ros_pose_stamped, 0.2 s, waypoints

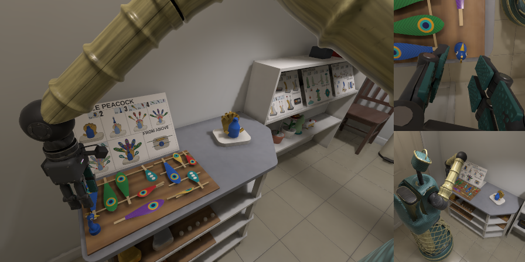R 617 269 952, -1 -1 -100, -96 28 0, 38. Base. Camera 204 158 1376, 74 -40 -54, -45 -89 4
pose: {position: {x: 0.6170, y: 0.2688, z: 0.9524}, orientation: {x: 0.600, y: -0.800, z: 0.003, w: 0.007}}
gripper: {position: 0.0382}
base: {forward: 0.0000, left: 0.0000, turn_left: 0.000}

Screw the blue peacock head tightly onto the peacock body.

pose: {position: {x: 0.6160, y: 0.2815, z: 0.9228}, orientation: {x: 0.648, y: -0.762, z: 0.003, w: 0.002}}
